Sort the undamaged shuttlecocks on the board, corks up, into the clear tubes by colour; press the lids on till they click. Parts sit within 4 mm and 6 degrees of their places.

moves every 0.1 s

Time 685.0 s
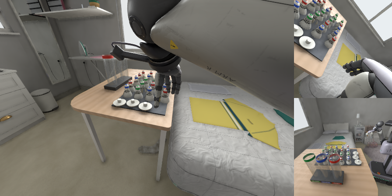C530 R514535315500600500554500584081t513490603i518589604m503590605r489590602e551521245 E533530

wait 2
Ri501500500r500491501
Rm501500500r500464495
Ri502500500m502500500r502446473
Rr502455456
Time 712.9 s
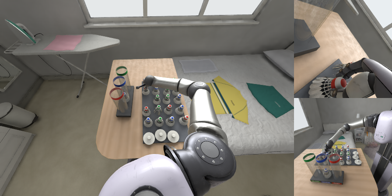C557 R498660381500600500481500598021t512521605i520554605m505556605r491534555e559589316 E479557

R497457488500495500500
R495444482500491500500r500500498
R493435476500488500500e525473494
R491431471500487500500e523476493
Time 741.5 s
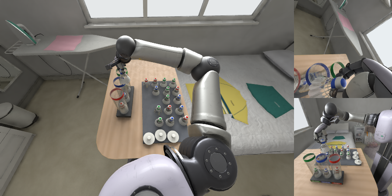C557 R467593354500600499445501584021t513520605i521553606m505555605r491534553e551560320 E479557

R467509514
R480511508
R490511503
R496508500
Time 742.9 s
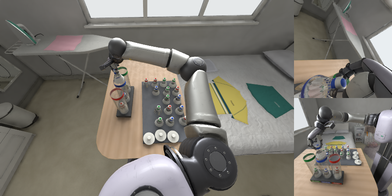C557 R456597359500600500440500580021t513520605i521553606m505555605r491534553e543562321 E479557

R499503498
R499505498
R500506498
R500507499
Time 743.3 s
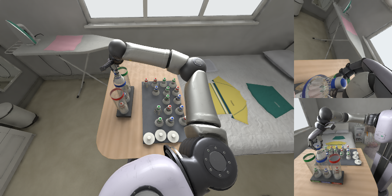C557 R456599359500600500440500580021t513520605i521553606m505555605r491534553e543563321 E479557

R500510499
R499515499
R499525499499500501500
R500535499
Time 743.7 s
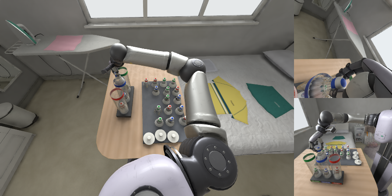C557 R456603359500600500440500580021t513520605i521553606m505555605r491534553e544564322 E479557

R500539499e503521501
R500536499
R500525499
hold
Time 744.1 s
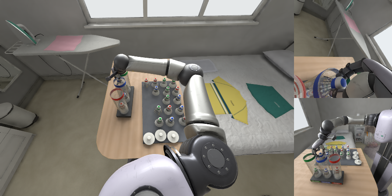C557 R456615359499600499440500580021t513520605i521553606m505555605r491534553e544570322 E479557

hold
hold
hold
hold
Rt500502500i500499500
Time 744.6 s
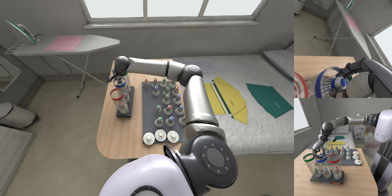C557 R456616359499600499440500580021t513520605i521553606m505555605r491534553e544571322 E479557

R499498499t500499500i500499500m500499500
R499496499t500498500i500502500m500502500
R500493499t500497500i500503500m500503500
R506488501t500496500i500505500m500505500
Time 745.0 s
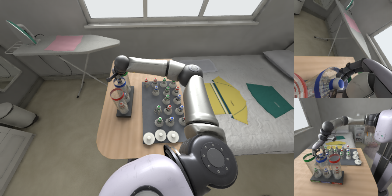C557 R456615359499600499440500580026t512517605i521555606m505556605r491534553e544571322 E479557

R516484504t500493500i500510500m500508500r500500501
R532486510500504500500t500489499i500515499m500514500
R547493515500508500500t500492499
R558504518500512499500i499508500r500500501
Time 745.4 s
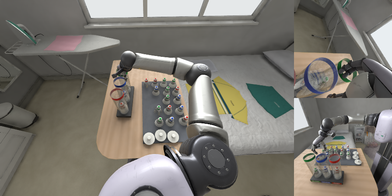C557 R466612362499600499444500583049t512508604i521569605m505570605r491534554e551569321 E479557

R563513520501514499500t500499500e542506488
R563521520501515499500r500500501e541511487
R562527519500516499500e538512485
R560532519500516499500e533513485
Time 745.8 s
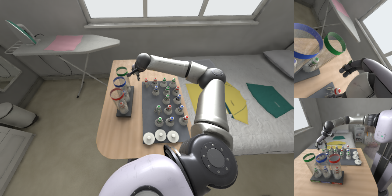C557 R486618369500600500458500591051t512508605i520571606m505571605r491534555e564571317 E479557

R558536518500516500500
R557540518500516500500
R555543517500516500500
R552547517500516500500
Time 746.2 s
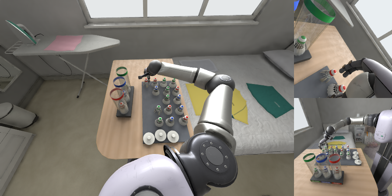C557 R504631375500600499474500597051t512508605i520571606m505571605r491534555e572575312 E479557

R548550515500516499500
R543551514500515499500
R536550511501513500500e503517496
R526544508501510500500e500518497
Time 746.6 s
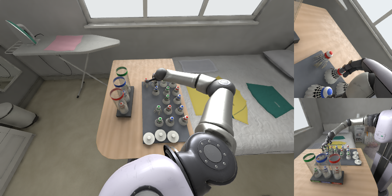C557 R517647380500600499489501599051t512508605i520571606m505571605r491534555e575579310 E479557

R516534504
R508521502
hold
R500504499
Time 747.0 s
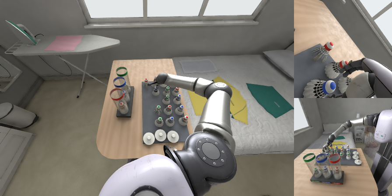C557 R520654381500600500493500600051t512508605i520571606m505571605r491534555e575583310 E479557

hold
hold
R499499499
R499501499t500504500i500497500m500496500
R500509499t500505500m500495500
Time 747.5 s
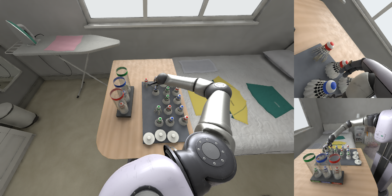C557 R520655381500600500493500600048t512509605i520570606m505570605r491534555e575583310 E479557

R500518499i500497500m500495500
R500523499t500504500i500496500m500495500
R500523499t500504500i500495500m500495500
R499516499t500504500m500495500
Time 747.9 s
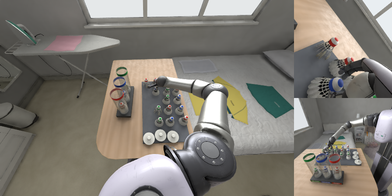C557 R520661381500600500493500600038t512514605i520565606m505563605r491534555e573585310 E479557

Rt500504500i500494500m500495500
Rt500504500i500494500m500495500
Rt500504500i500494500m500495500
Rt500504500i500493500m500495500
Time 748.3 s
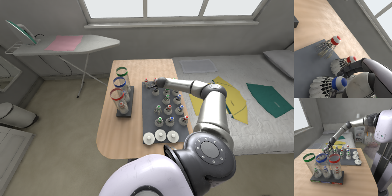C557 R520663380500600500493500600027t513518605i520559606m505557605r491534555e572586311 E479557

Rt500505500i500493500m500495500
Rt500505500i500493500m500495500
R499497499t500501500i500493500m500499500
R497487498500499500500t500503499i500497499m500498499
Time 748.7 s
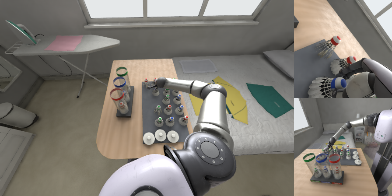C557 R520663380500600500493500600022t512519605i520552606m505555606r491534555e572586311 E479557

R493475497500498500500r500500499
R486458495500495500500i500500499
R479444493500491500500r500500498e509481498
R473435490500488500500e507480499
